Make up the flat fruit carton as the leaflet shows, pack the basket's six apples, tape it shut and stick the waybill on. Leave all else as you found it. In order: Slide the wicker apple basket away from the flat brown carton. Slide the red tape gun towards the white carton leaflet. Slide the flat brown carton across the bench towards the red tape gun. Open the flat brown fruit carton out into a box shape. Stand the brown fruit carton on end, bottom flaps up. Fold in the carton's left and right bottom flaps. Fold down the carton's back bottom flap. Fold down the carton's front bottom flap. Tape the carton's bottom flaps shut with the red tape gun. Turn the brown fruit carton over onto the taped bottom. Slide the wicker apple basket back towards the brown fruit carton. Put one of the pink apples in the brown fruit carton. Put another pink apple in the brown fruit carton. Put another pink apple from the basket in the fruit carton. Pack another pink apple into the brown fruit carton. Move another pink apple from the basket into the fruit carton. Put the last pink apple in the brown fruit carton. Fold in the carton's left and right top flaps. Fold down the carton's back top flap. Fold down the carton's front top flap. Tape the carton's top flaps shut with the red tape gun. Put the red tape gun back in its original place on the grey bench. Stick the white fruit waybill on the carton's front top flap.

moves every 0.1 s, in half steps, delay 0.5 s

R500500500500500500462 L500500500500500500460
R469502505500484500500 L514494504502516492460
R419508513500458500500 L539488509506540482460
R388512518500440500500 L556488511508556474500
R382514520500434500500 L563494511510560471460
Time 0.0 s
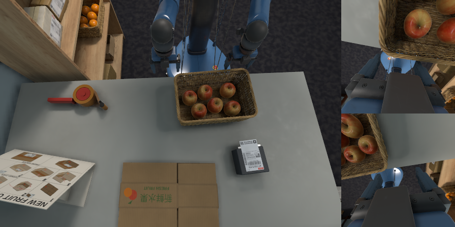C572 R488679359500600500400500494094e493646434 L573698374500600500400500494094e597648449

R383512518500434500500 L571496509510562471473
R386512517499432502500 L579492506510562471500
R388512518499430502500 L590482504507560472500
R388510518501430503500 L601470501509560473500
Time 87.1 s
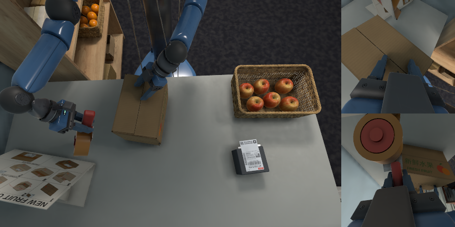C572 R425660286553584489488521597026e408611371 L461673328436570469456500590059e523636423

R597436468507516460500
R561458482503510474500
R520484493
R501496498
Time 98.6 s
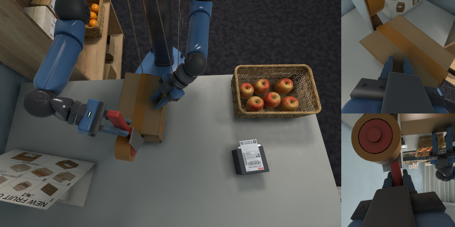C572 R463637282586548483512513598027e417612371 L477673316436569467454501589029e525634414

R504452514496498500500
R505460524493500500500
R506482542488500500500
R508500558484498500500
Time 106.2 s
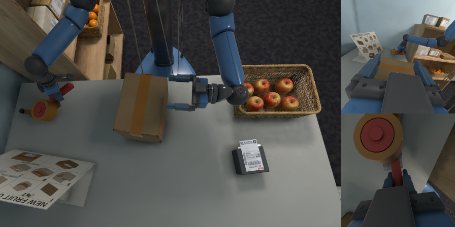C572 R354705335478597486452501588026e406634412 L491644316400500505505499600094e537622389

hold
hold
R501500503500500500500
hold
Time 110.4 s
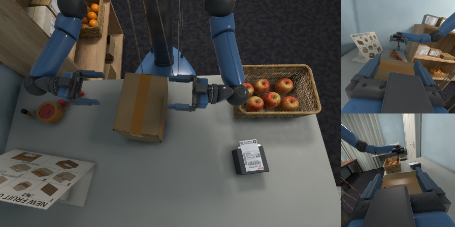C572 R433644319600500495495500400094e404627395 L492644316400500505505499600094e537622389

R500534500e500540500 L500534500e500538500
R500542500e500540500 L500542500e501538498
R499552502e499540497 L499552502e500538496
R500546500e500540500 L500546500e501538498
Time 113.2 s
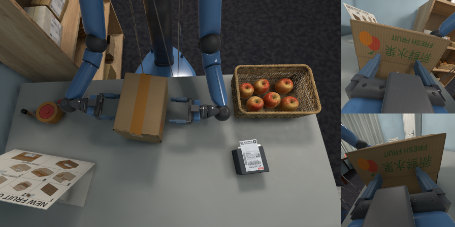C572 R433695320600500495495500400094e404678395 L492695316400500505505499600094e537673389

R536500498 L465500508
R535500499 L466500506
R522498501 L477498503
R512490503 L488486500
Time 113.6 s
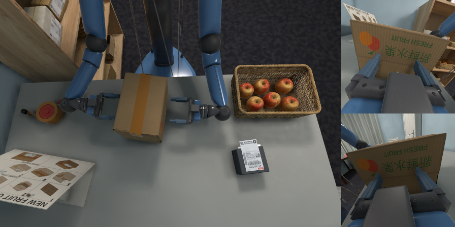C572 R433695320600500495495500400094e404678395 L492695316400500505505499600094e537673389

R511478504503498499500 L490474497
R509464505509496501500 L490462497507496500500
R508456507517494498500 L492454498516496500500
R509454508529494498500 L493454496530496501500
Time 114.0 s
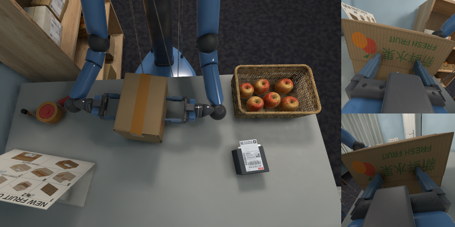C572 R439694319600500494494500400094e406679397 L486695318400500506506500600094e534675391

R509458508540494498500 L493456496542496499500
R509458505551494495500 L493458496553496496500
R509460505560494495500 L493460496560496495500
R509468505566496494500 L493470496565496496500
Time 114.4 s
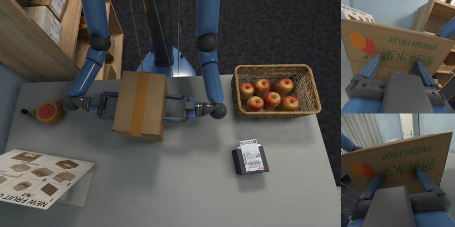C572 R439688318600500492492505400094e407680398 L486689318400501507507496600094e534675392

R509480505566496494500 L493484496567496495500
R508490502568496493500 L493494496569496496500
R508496502568496493500 L493502496569496496500
R508500502567496492500 L493506496568498493500
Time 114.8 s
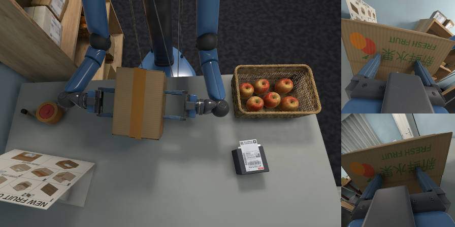C572 R439679319600501493493538408094e407680399 L486679317400500507507463593094e534676392

R508502502567498492500 L493508496569498492500
R506502501567498492500 L494512499568498493500
R506506501567498492500 L494514499568500493500
R507506500567500492500 L494516499569500492500
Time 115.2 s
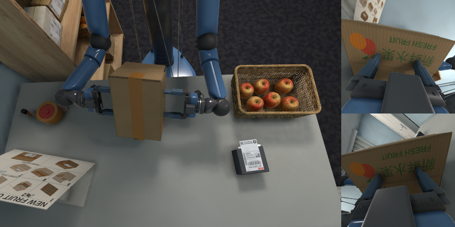C572 R439676319600501493494579439094e407680399 L486676317400499507505422562094e534676392

R507506500568500493500 L494516499569500492500
R505508499569500492500 L493518500568500493500
R505510499568502491500 L493518500567502492500
R506512497567502492500 L493520500567502492500
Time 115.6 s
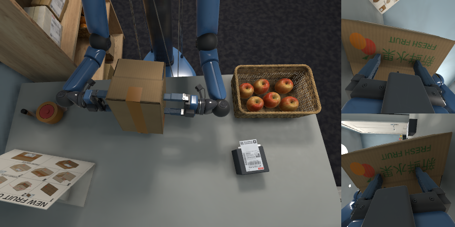C572 R439678319600501493498600492094e407680398 L486677316400498506502400509094e534675392

R506514497567502492500 L494522503569502492500
R506518497567502492500 L494526503568504493500
R506522497568504493500 L494528503568504493500
R506532497568504493500 L494538503568504493500
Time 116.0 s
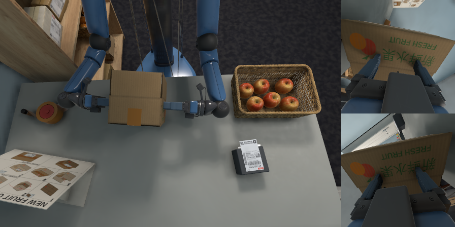C572 R440681319600501494502590543094e407680398 L486680315400499506499409458094e534675391

R505544499567504492500 L493548505566504494500
R505550496561504494500 L493552505560504495500
R505552496553504496500 L493554505553504496500
R505548496540504498500 L493550505541504496500
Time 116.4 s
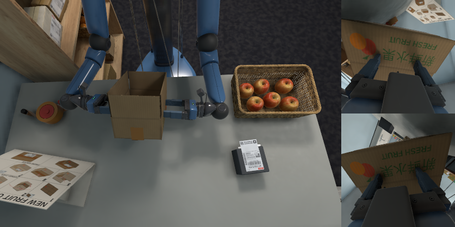C572 R440685319600501495503562578094e407680398 L486684315400499505496437422094e534675391

R505540496531504499500 L493542505530504496500
R504532498517504498500 L493532505517504498500
R504526498 L494524506
R499516497 L500514504
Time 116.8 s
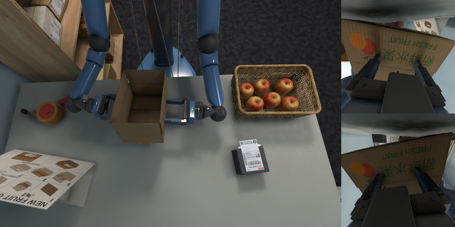C572 R440696319600500495505514599094e406679396 L486696315400500505495485401094e535672387

R490504497 L507504504
R472496500 L525494501
R461488503 L538488499
R473490503 L528490500
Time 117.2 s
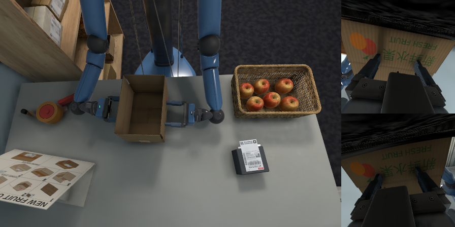C572 R440704319600499495505500600094e406677393 L486704315400500505495500400094e535669383

hold
hold
hold
R496498500489500515500 L500492500497492494460
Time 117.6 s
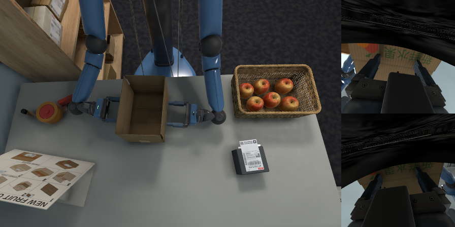C572 R435703319600499493507500600094e404677393 L491703315400500507493500400094e537668382

R491494499479498529500 L500484500494484487460
R490492501474498533500 L501482503490480485460
R489496503470498536500 L512480500487474479460
R488504500466498538500 L526482494484468468469
R487508499465496540500 L539480492481466461500
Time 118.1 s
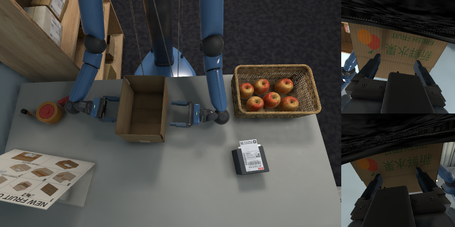C572 R434703319600501493507501600094e403677394 L492703315400501506494499400094e537670385

R486510501461492544500 L563472490477466452500
R484510500456490548500 L590464487473466443500
R481506501454490552500 L613460489472472440500
R480504502454488552500 L627460492475478439500
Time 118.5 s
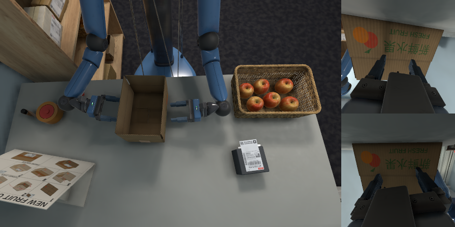C572 R431702319596526492502524597094e405680398 L494699314402517487511490401054e535680402

R477502503456484553500 L633462493481484441500
R476502502458484552500 L635464497486488444500
R476500502460484553500 L638470501491492447500
R474498501461484556500 L637478507498494451500
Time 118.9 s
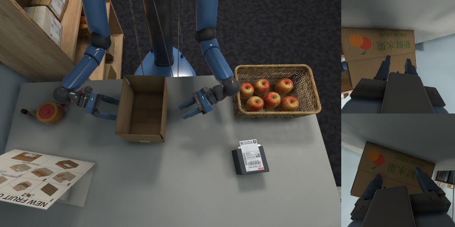C572 R428704319582555484483551584094e408682403 L511692312422547458527465410042e536684412

R474496501461484556500 L639486515505494455500
R474496501463484557500 L639494523510494459500
R472496500463484557500 L636506532514496464500
R472496500461486556500 L631520541518496469500
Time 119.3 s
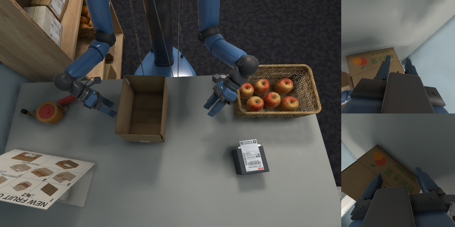C572 R423705319561574471455562564094e411684409 L537685311450566443519444419042e539683410

R470494499460488558500 L622538552523494476500
R473492498460488558500 L609554563526494483500
R474492497459488555500 L593570572525494489500
R478490499461488547500 L576582576522496494500
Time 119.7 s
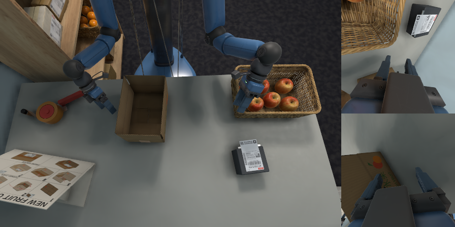C572 R417704320531583453423551538094e416687419 L567682314478579443503442418042e547680405

R488494500477492528500 L561590579517498498500
R496498500 L546584573512498500500
L523552543507498500500
L507542520
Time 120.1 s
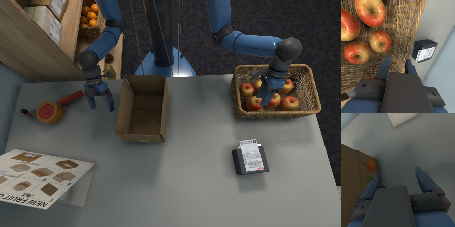C572 R410703319499570428402515516094e420688438 L597691328498591458497458409042e555678407

hold
hold
hold
hold
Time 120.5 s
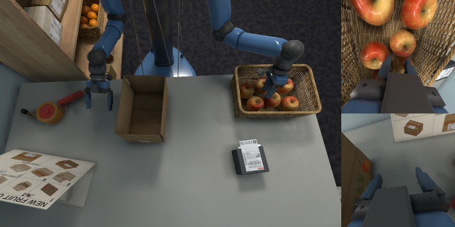C572 R407701319491558419400499510094e421688444 L608705342500594466498466406039e555680412

R508496498
R512496495
R513496494
hold
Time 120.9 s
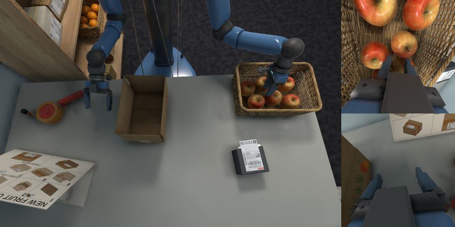C572 R407702319492558419401500510094e421688444 L609705343501595468499468405038e555680412

hold
hold
hold
R507494500 L503536506
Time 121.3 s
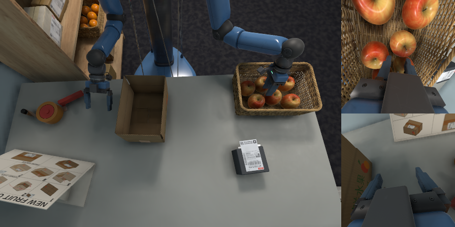C572 R407702319492558419401500510094e421688443 L609705343501595468499468405038e555680412

R507484500e501486503 L503526506e490492510
R505472499e501470503 L501510505e490476510
R505460499e499460502 L500490504e492466509
R503452499e500458500 L501468503e498460503
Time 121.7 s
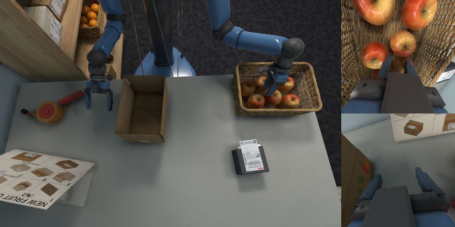C572 R408702319492558419401500510094e420688443 L609705343501595468499468405038e555680412

R500446500e499458497 L498448499e501456498
R497454501e500458500 L497450498e501458498
R497462501e501458503 L497458498e500460500
R500462500e501458503 L498460499e499460502
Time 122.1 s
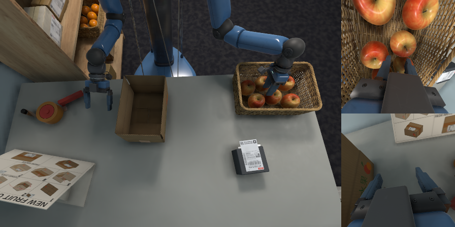C572 R409697319492558419401500510094e420683443 L610705344500595469500469405042e555675414

R502460501e501458503 L500460500e500460500
R502460501e501460503 L500460500e500460500
R500460500e499460502 L500460500e500460500
R498460499e499460502 L500460500e500460500
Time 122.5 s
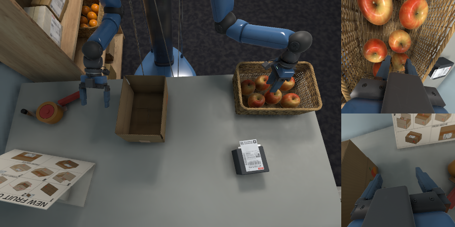C572 R409686319492558419401500510094e420673443 L610695345500595469499469405042e555666413

R498462499e501460503 L500460500e500460500
R500460500e501460503 L500460500e500460500
R500460500e501460503 L500460500e500460500
R500460500e501460503 L500462500e500460500
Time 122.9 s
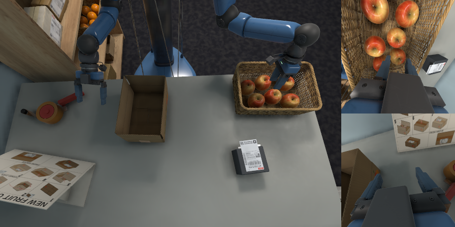C572 R409677319492558419401500510094e420664443 L609686344500595469499469405042e555657413

R500460500e501460503 L500462500e500460500
R500466500e500460504 L500466500e499460502
R500476500e500460507 L500474500e496464502
R500488500e501478505 L499488502e498480503
